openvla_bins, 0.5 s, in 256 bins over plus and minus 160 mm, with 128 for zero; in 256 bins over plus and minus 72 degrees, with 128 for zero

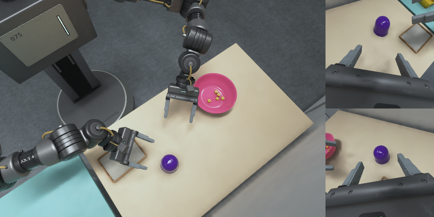R -56 158 818, 78 38 50, -24 91 -33, 86. L 60 32 890, -15 93 34, -98 -18 7, 86. Base. Camera 957, 1 -34 -94

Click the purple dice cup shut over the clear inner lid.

124 125 124 128 128 128 198 128 128 128 128 128 128 200 128 128 128
